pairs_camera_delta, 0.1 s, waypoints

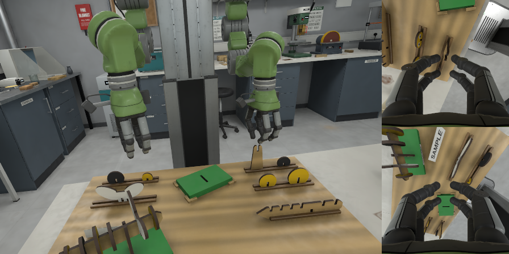R -135 51 530, 8 92 38, -48 -30 83, 18, tips 18 -17 147, 18 17 147, -18 17 147, -18 -17 147. L 220 28 673, 8 92 38, -36 -33 87, 20, tips 18 18 147, 18 -17 146, -18 -17 146, -18 17 146. Base. Camera 442, -8 -92 -39

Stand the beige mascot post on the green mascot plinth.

R: grip=-1 index index_x=+0 index_y=+0 index_z=+0 middle middle_x=+0 middle_y=+0 middle_z=+0 ring ring_x=+0 ring_y=+0 ring_z=+0 | L: position x=-2 y=+2 z=+1 rotation rx=+0.2 ry=+1.8 rz=+0.8 grip=-1 thumb thumb_x=+0 thumb_y=-1 thumb_z=+0 index index_x=+0 index_y=+1 index_z=-1 middle middle_x=+0 middle_y=+1 middle_z=-1 ring ring_x=+0 ring_y=-1 ring_z=-1 | base forward=+0 left=+0 turn_left=+0.0
